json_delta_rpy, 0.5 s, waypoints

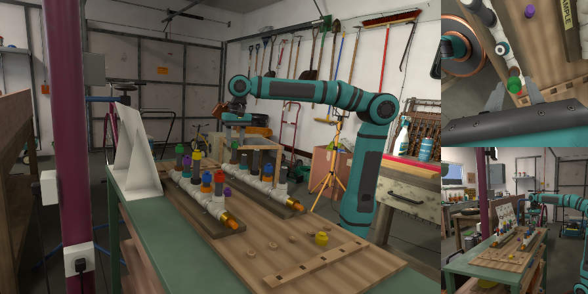R 503 -283 164, 0 0 -100, 97 -24 0, 43. Camera 1126 525 376, -55 -80 -22, -83 55 6

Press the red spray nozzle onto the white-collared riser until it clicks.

{"arm": {"position": {"x": -15.1, "y": -45.6, "z": 6.4}, "rotation": {"roll": 0.0, "pitch": 0.0, "yaw": -9.2}}}
